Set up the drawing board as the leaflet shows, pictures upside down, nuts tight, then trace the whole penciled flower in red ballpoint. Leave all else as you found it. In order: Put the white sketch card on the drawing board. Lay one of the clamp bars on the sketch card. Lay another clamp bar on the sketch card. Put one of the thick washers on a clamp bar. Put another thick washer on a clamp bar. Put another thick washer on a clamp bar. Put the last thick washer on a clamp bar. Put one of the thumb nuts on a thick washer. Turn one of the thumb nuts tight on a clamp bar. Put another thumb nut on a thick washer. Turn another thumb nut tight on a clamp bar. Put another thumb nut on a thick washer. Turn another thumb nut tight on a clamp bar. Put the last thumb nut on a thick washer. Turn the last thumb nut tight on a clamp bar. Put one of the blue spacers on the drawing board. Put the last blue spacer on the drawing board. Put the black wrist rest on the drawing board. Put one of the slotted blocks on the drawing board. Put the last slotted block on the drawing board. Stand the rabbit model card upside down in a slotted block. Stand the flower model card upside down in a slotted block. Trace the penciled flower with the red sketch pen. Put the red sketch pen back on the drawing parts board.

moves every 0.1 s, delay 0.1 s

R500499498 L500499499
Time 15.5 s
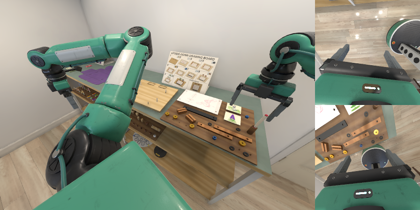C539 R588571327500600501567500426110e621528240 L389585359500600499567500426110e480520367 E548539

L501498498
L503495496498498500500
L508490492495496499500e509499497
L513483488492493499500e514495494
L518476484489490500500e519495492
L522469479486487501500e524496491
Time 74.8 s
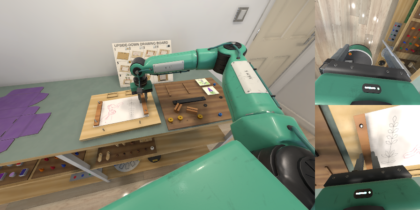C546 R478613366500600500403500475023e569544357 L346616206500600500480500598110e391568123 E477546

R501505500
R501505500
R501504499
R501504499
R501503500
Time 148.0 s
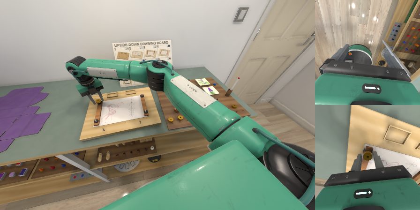C546 R411611365500600501571499570036e502556344 L347615206500600500480500598110e391568123 E477546

R501499499500489500500
R501499499
R501499499500501501500
R501499499500513501500
R501499499500528500500
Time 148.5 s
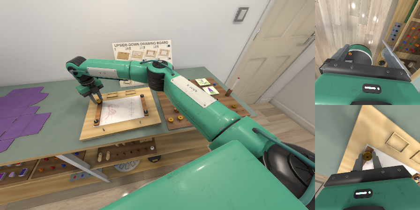C546 R411611365500600501560499580028e502556344 L346615206500600500480500598110e391568123 E477546

R501499499500543500500
R501499499500553500500
R501499499500558500500
R501499499500559500500
R501499499500560500500
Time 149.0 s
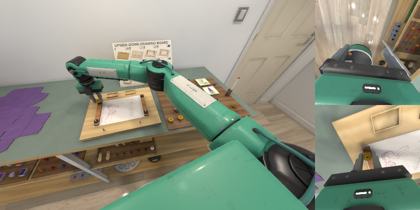C546 R411611365500600501600500504028e502556344 L346615206500600500480500598110e391568123 E477546

R501499499500560500500
R501499499500559500500
R501499499500559500500
R501499499500559500500
R501499499500559500500
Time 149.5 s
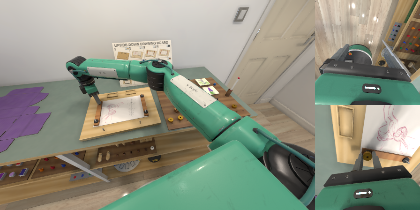C546 R411611365500600500550500413028e502555344 L346615206500600500480500598110e391568123 E477546

R501499499500559500500
R501499499500560500500
R501499499500560500500
R501499499500559500500
R501499499500559500500
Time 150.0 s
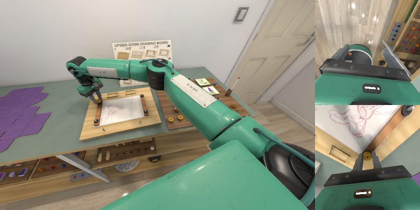C546 R411611365499600500446500416028e502555344 L346615206500600500480500598110e391568123 E477546

R501499499500559500500
R501499499500559500500
R501500499500560500500
R501500499500559500500
R501500499500559500500
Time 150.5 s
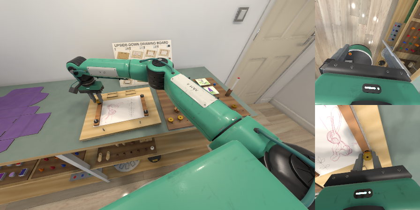C546 R411611365499600501400499498028e502554344 L346615206500600500480500598110e391568123 E477546

R501500499500559500500
R501500499500559500500
R501500499500553500500
R501500499500543500500
R501500499500527500500
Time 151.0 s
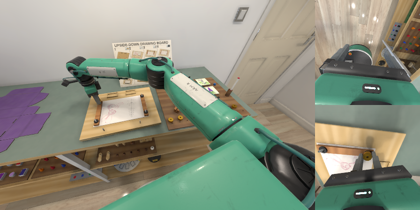C546 R411611365500600501456499590028e502553344 L346615206500600500480500598110e391568123 E477546

hold
hold
hold
R501499499500500500500
hold
hold
hold
R501499499500500500500
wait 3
R501499499500500500510
R501499499500500500508
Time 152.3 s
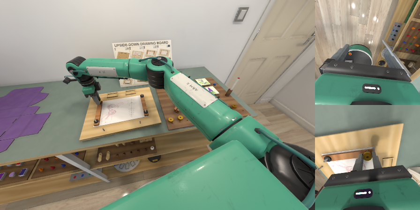C546 R411611365500600501471499596028e502553344 L346615206500600500480500598110e391568123 E477546

hold
hold
R502499500500498500500
R502499500500485501500
R501499500500470501500
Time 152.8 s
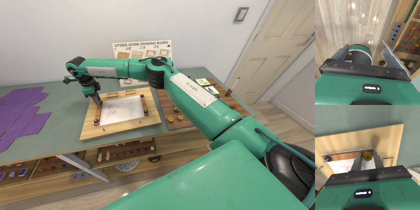C546 R411611365500600501470499595036e502553344 L347615206500600500480500598110e391568123 E477546

R501499500500455500500
R501499499500446500500
R501499499500442500500
R502499499500441500500
R501499499500441500500
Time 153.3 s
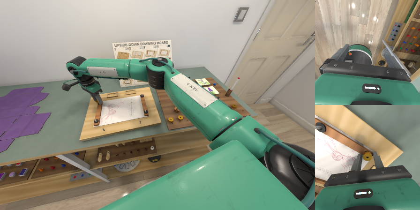C546 R411611365499600501410499544036e502554344 L347615206500600500480500598110e391568123 E477546

R501499500500441501500
R501499500500441501500
R502499500500441500500
R501499499500441500500
R501499499500440501500
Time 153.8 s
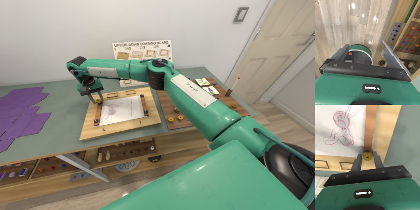C546 R411611365499600500413499450036e502555344 L347615206500600500480500598110e391568123 E477546

R501499499500440501500
R502499500500441500500
R501499500500441500500
R501499499500441500500
R502499499500441501500
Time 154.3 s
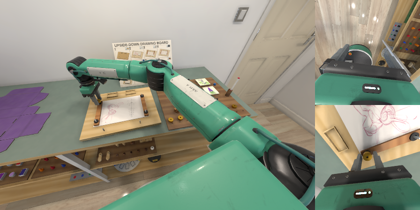C546 R411611365500600500516500401036e502556344 L347615206500600500480500598110e391568123 E477546

R502499499500441501500
R502499500500441500500
R501499499500441500500
R501499499500441500500
R501499500500441500500
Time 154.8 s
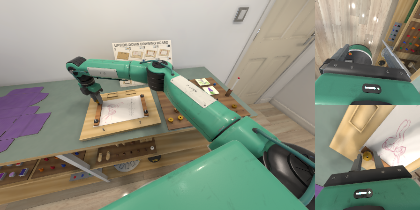C546 R411611365500600500591500458036e502556344 L346615206500600500480500598110e391568123 E477546

R501499500500441500500
R501499500500442500500
R502499499500448500500
R502498499500458500464
R501498500500475500500
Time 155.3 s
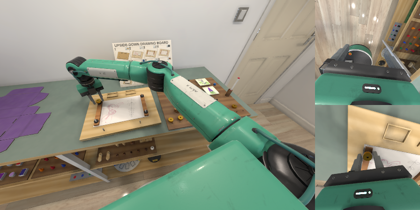C546 R411611365500600501575499566036e502557344 L347615206500600500480500598110e391568123 E477546

hold
R500499500500498501500
R501499500500502501500
R501499500500515500500
R501499500500530500500
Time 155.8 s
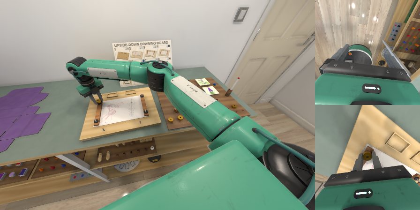C546 R411611365500600501559499581028e502557344 L346615206500600500480500598110e391568124 E477546

R501499500500545500500
R501499500500555500500
R501499500500559500500
R501499500501559500500
R501499500501559500500
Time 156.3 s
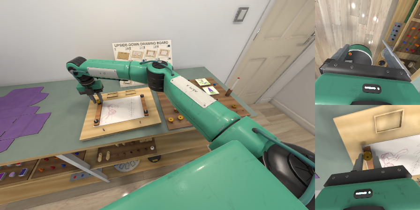C546 R411611365500600500599500513028e502556344 L346615206500600500480500598110e391568124 E477546

R501499500500559500500
R501499500500560500500
R502499500500559500500
R502499499500559500500
R502499499500559500500
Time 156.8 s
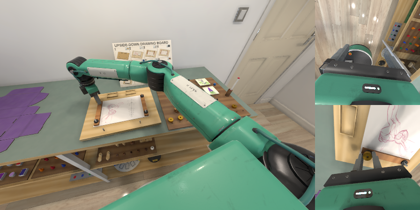C546 R411611365500600500566500424028e502556344 L346615206500600500480500598110e391568124 E477546

R502499499500560499500
R502499499500559499500
R502499499500559500500
R502499499500559500500
R502499499500559500500
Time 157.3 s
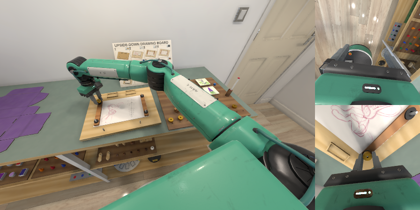C546 R411611365499600500454500411028e502555344 L347615206501600500480500598110e391568123 E477546

R502499499500559500500
R501499498500559500500
R501499498500559500500
R501499498500559500500
R501499498499560500500
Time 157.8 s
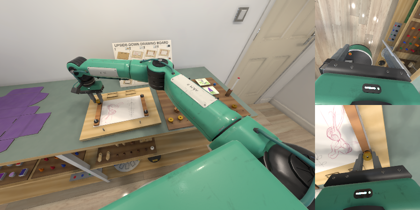C546 R411611365499600501400499500028e502555344 L347615206500600500480500598110e391568123 E477546

R501499498499559500500
R501499499500558500500
R501499499500551500500
R501499499500542500500
R501499499500526500500
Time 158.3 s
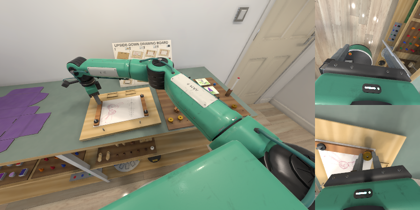C546 R411611365499600501443499582028e502554344 L346615206500600500480500598110e391568123 E477546

hold
hold
hold
R500499499499500500510
R500499499499500500508
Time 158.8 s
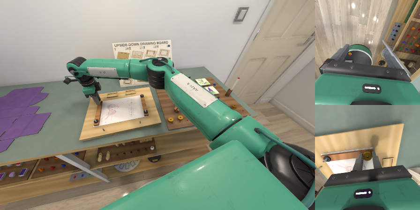C546 R411611365499600501471499596028e502553344 L346615206500600500480500598110e391568123 E477546

R501499499500500500500
hold
R502499500500493500500
R501499500500478500500
R501499499500462500500
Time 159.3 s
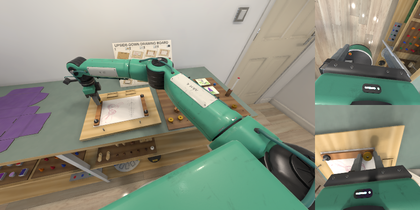C546 R411611365500600501463499593036e502554344 L346615206500600500480500598110e391568123 E477546

R501499499500450500500
R502499500500444501500
R502499500500441501500
R502498500500440500500
R501498499500441500500
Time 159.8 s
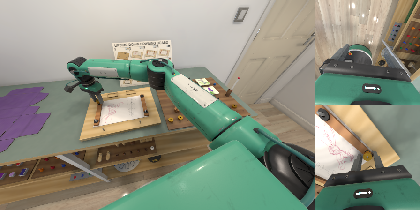C546 R411611365499600500403499523036e502555344 L346615206500600500480500598110e391568123 E477546

R500499499500441501500
R501499499500441501500
R502499500500441500500
R501499500500441500500
R501499499500441501500
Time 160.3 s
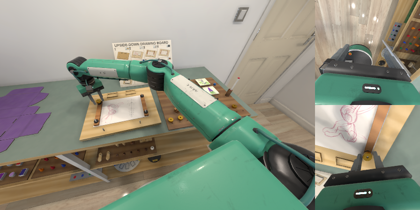C546 R411611365500600500434500425036e502555344 L346615206500600500480500598110e391568123 E477546

R501499499500441501500
R502499500500440501500
R501499499500441500500
R502499499500441500500
R501499499500441500500
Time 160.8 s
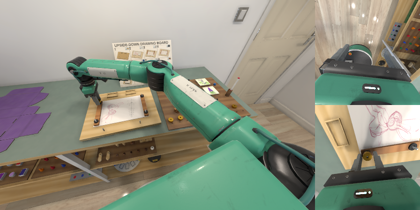C546 R411611365500600500537500407036e502556344 L347615206500600500480500598110e391568123 E477546

R502499500500441501500
R501499500500441501500
R502499500500441500500
R501499499500441500500
R501499499500441500500
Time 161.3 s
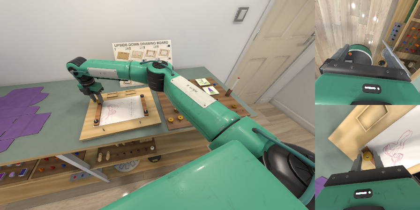C546 R411611365500600500599500489036e502556344 L347615206500600500480500598110e391568123 E477546

R501499500500440500500
R501499500500444500500
R501499499500453500500
R501498499500466501465
R501498499500483501500
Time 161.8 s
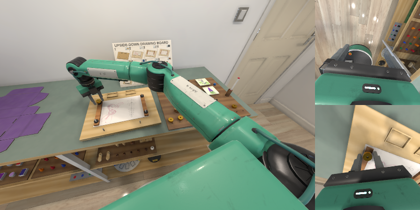C546 R411611365500600501565499576036e502557344 L347615206500600500480500598110e391568123 E477546

R502499500
hold
R501499499500508500500
R501499499500522500500
R501499499500538500500
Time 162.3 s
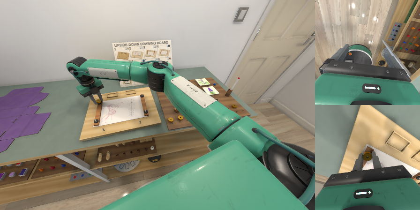C546 R411611365499600501561500579027e502557344 L347615206500600500480500598110e391568123 E477546

R501499499500550499500
R502499499500556499500
R501499499500558500500
R501499499500559500500
R501499499500559500500
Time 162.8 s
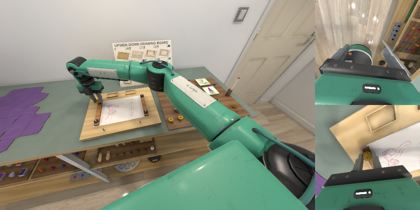C546 R411611365500600500600500491027e502557344 L346615206500600500480500598110e391568123 E477546

R501499499500559500500
R501499499500560500500
R501499499500560500500
R501499499500559500500
R501499499500559500500
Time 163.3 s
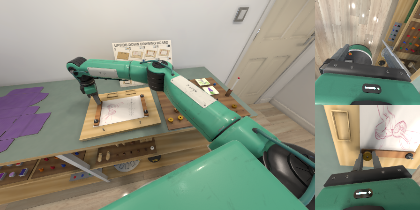C546 R411611365500600500538500407027e502556344 L346615206500600500480500598110e391568123 E477546

R501499499500559500500
R501499499500560500500
R501499499500559500500
R501499499500559500500
R501499499500559500500
